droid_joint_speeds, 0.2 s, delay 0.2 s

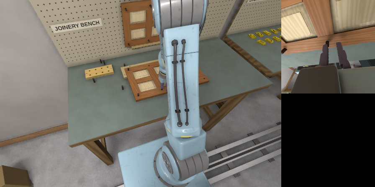R joints -2 27 -23 129 16 32 -48, 429 -107 49, 1 1 -100, 0 -100 -1, 20. Torso joints 505. Base. Camera 8 162 634, 56 -19 -80, -31 -95 0

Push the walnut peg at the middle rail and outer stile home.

[-0.25, -0.09, -0.09, -0.09, -0.16, 0.20, 0.23, 0.72, 0.003, 0.000, 0.000, 0.00]
